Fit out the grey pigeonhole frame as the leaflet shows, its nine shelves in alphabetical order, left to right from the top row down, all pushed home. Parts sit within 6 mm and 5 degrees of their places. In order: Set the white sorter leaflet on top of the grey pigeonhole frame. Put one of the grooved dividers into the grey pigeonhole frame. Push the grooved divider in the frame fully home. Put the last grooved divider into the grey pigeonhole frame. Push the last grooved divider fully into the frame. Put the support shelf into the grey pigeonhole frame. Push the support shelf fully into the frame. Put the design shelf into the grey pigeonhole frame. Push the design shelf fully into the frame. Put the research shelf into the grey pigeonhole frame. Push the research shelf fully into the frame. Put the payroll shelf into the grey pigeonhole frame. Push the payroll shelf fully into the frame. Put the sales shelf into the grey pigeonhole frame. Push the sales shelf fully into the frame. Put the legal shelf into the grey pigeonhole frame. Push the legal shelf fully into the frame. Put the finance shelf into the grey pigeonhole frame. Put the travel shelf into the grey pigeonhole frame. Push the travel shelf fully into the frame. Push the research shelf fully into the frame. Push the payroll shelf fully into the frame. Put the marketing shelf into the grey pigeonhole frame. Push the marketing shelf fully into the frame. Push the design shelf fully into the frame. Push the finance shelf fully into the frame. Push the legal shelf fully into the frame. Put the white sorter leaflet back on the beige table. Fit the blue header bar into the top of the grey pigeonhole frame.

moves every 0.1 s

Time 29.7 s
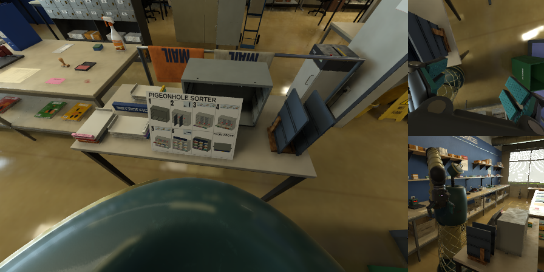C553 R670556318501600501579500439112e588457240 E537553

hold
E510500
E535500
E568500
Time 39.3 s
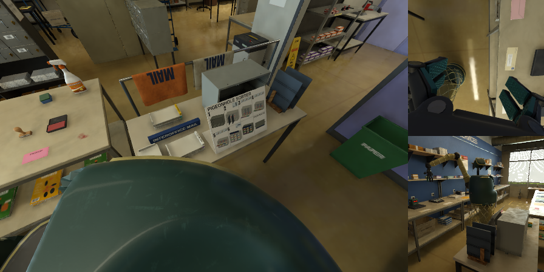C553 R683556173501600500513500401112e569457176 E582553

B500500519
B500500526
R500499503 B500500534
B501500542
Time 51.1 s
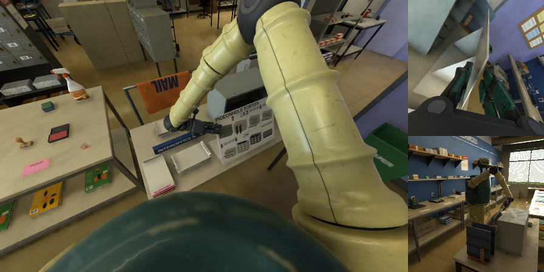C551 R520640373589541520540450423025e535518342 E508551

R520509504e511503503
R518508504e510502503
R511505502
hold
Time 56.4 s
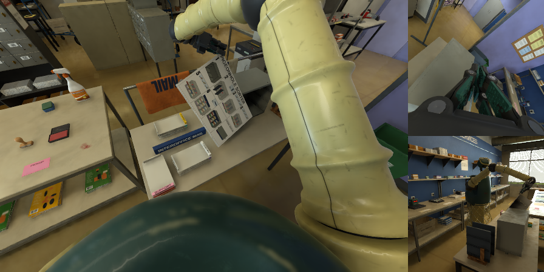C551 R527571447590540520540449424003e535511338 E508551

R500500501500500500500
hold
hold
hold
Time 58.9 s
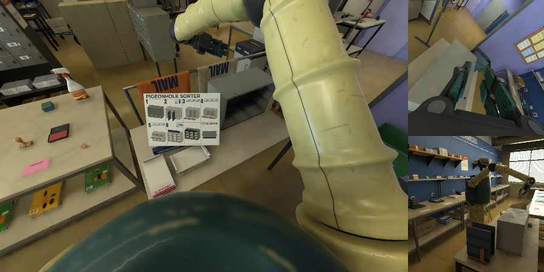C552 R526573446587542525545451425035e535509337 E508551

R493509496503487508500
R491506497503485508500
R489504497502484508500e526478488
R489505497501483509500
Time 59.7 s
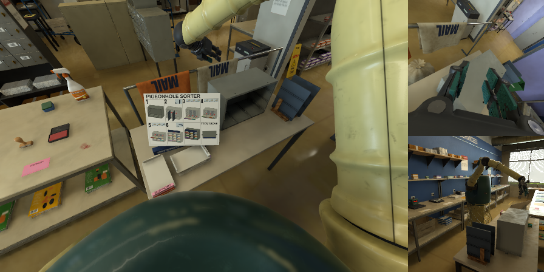C551 R516578444553557562584471455040e555493328 E508551

R486506496499483509500
R485507496498483509500
R483507496498483509500e533501498
R482508495497483509500
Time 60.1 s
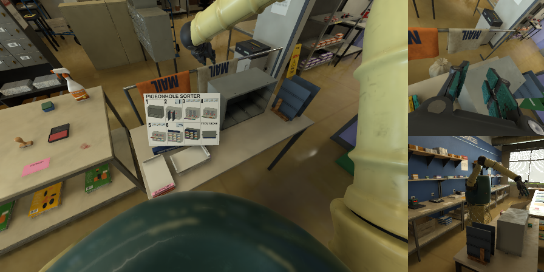C551 R509581442528564572596482479040e568491326 E508551

R482508495497483509500
R483508496497483508500
R483507495496482508500
R484506495495482508500e534515505
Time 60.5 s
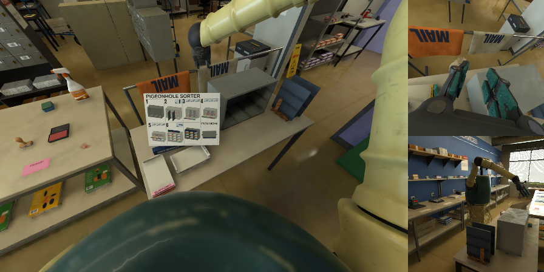C551 R501584440501570572600493505040e580494326 E508551

R486506496495483507500e533518506
R488507497495483507500
R488506497494483507500
R489505497494483506500
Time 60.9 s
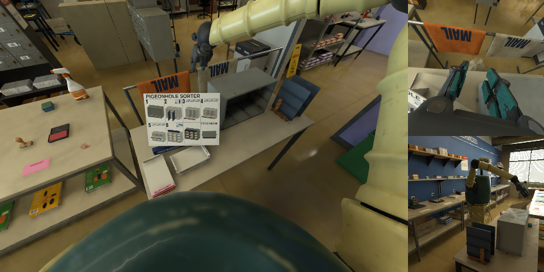C551 R495587438480574565596503527040e593502328 E508551

R491505497493483506500e532535512
R491505497493483506500e532542514
R492505498493482505500
R492505497492482505500
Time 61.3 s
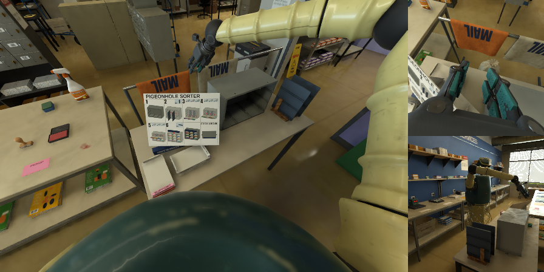C551 R491589436457577546584515553040e605517333 E508551

R492505497492483504500
R493505497492483503500
R493505497491483503500e504544515
R493505497491483503500
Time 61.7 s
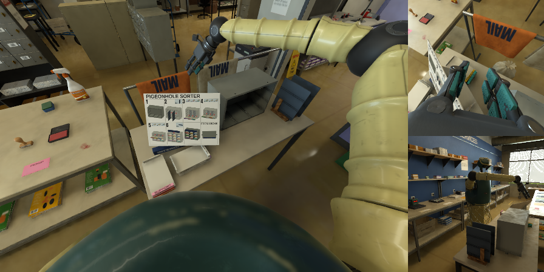C551 R488591435444580524567527569040e609536340 E508551

R493505496491483502500
R493504496492483501500
R493504496492483501500
R494504496491483500500
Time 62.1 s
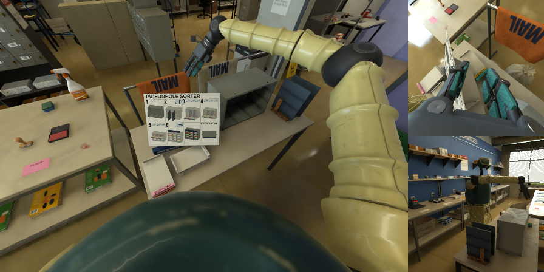C551 R485592433440580498547537580040e603547346 E508551

R495505496491483500500e473520514
R494505496491483499500e470518512
R494504495492483498500e466514512
R494504495492483497500
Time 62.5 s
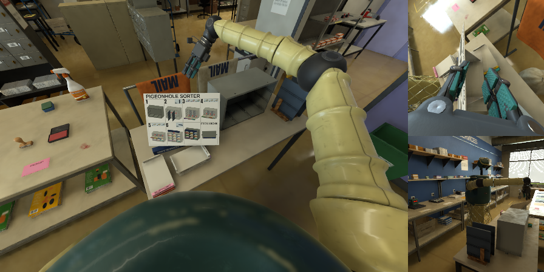C551 R483594431445579473526547584040e591555351 E508551

R494505495492484497500
R495506495492484496500
R495507495493483495500
R495506494493484495500
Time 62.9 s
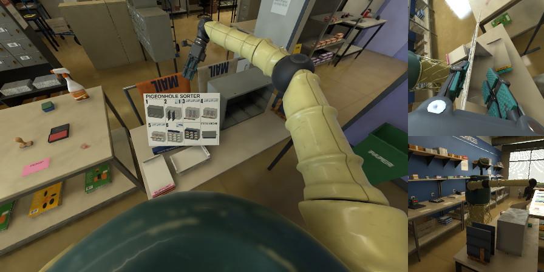C551 R481597429458577451507556583040e572558355 E508551

R495506493494487495500
R496506494496490496500
R497507494498493497500
R497507495499497498500
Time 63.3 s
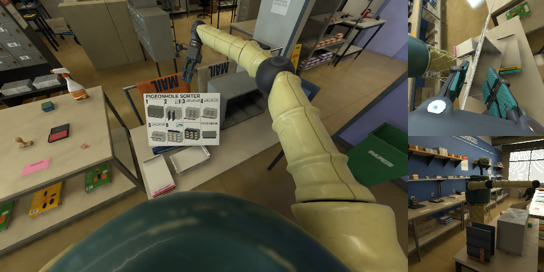C551 R479599426469575442499560580040e560560356 E508551

R498505496
R498503497
hold
R500501499
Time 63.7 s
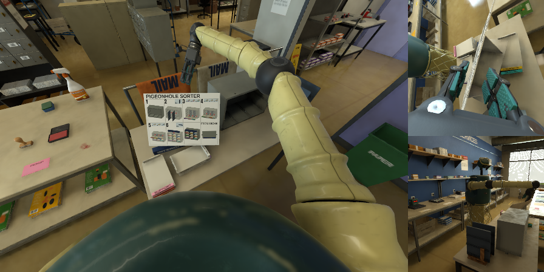C551 R479601426469575442499561580040e560560356 E508551

hold
R500500500
R499501499
R497508494
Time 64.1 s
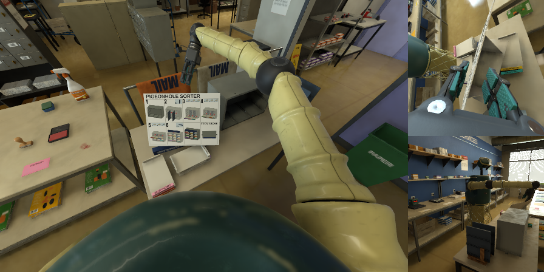C551 R478601425469576442499561580040e560560356 E508551

R494517488500499500485e511510501
R493521486
R492521485
R492519485
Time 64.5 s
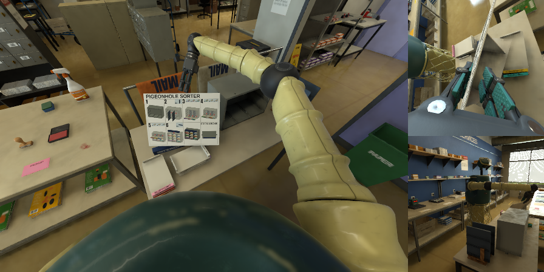C551 R475611419470576442498561580025e565564356 E508551

R493518485
R494516487
R494514490
R497508494
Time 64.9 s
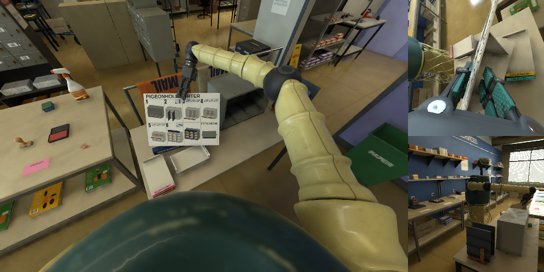C551 R472618414470576442498561580025e569567356 E508551

hold
R500499500
R500499500500500500475
hold
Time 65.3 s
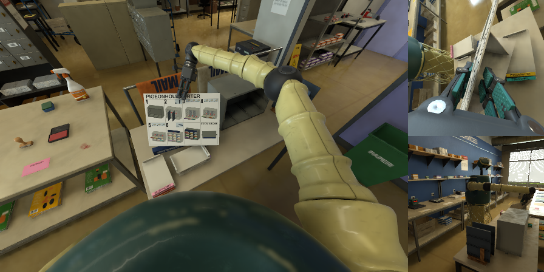C551 R473618413470575442499561580020e569567356 E508551

R500500500
hold
hold
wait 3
R499492500e501499499
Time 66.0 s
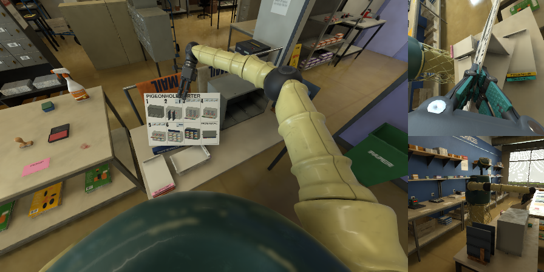C551 R473617414470575442498561579003e569567356 E508551

R499483500e502495498
R500476500e500490499
R500472499
R500476499
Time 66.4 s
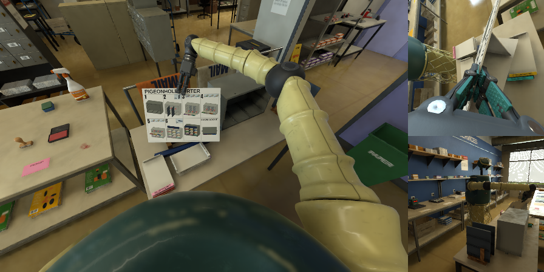C551 R473610414470576442499560580003e569563356 E508551

R500483500
R500490500
hold
hold
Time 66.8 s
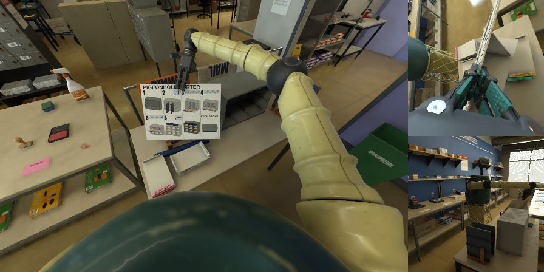C551 R472604413470576442499560580003e569560356 E508551

hold
R501488501499503500500
R503476501499507500500
R508469502500512500500e521485496
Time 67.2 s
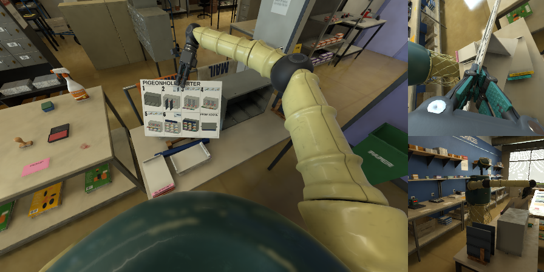C551 R473597414465576445505560580003e572558355 E508551

R511468503500515500500e529485493
R515469505500517500500e533484491
R516471506500518500500e533485491
R517472507500518500500
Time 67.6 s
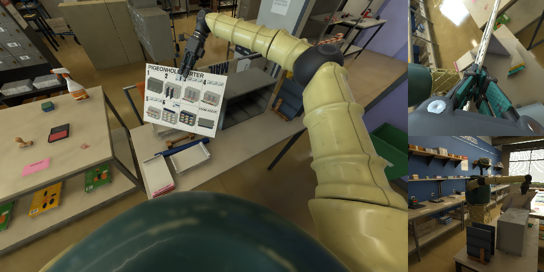C551 R480584416452576457526559576003e585551351 E508551

R519472507500517500500
R521473507500517499500
R523473508500518499500
R524473509500518500500
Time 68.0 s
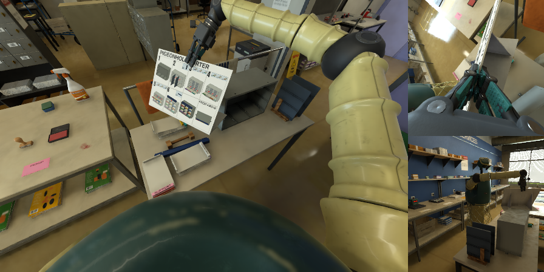C551 R488574419443577471544558568003e599542346 E508551

R526474510500517500500e528487485
R528476511499517500500
R529476512499517500500
R530477512500517500500
